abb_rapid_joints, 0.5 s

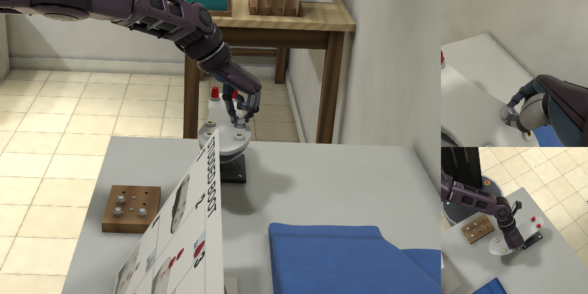R joints 99 24 -119 77 -113 48 -111, 642 -89 968, 0 -1 -100, 100 0 0, 2, tips 9 28 105, 17 50 105, 6 37 60, -8 33 54, -18 33 48. Torso joints 697. Base. Camera 583 -1344 1499, 2 90 -43, 100 0 4
MoveAbsJ [99.2,23.7,-119.4,77.4,-113.1,47.6,-110.6], vmax, fine, tool0;
g_MoveTo 2.5;
Set_thumb [9.1,28.3,104.5];
Set_index [16.5,49.7,105.2];
Set_middle [5.9,37.1,59.9];
Set_ring [-8.0,33.3,54.2];
Set_little [-17.8,32.9,48.3];
Set_torso [697.3];
Set_base [0.0,0.0,0.0];

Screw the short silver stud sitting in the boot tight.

MoveAbsJ [99.2,23.7,-119.4,77.5,-113.1,47.6,-110.5], vmax, fine, tool0;
g_MoveTo 9.8;
Set_thumb [13.0,23.6,104.4];
Set_index [12.8,56.2,105.2];
Set_middle [5.9,37.1,59.2];
Set_ring [-8.0,33.3,53.9];
Set_little [-17.6,32.9,48.3];
Set_base [-0.2,-0.1,0.0];
